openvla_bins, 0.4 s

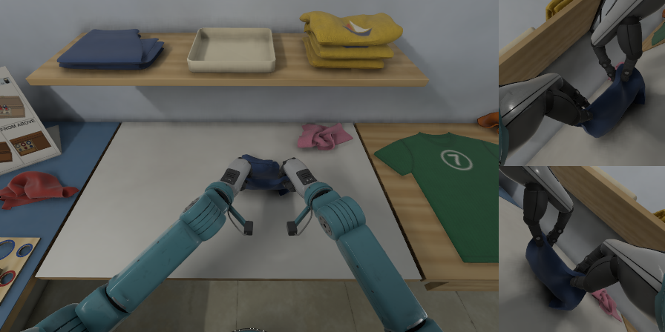R 95 31 639, -19 14 97, -28 -96 8, 4, tips 16 33 125, 22 51 126, 5 52 127. L -8 30 639, 19 14 97, -28 96 -8, 3, tips 15 -34 125, 22 -51 126, 3 -52 126. Base. Head 0 50. Camera 607, 0 -65 -76

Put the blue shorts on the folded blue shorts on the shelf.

128 121 118 131 125 128 0 128 128 128 128 128 128 128 128 128 128 121 118 131 128 128 0 128 128 128 128 128 128 128 128 128 128 128 128 128 128
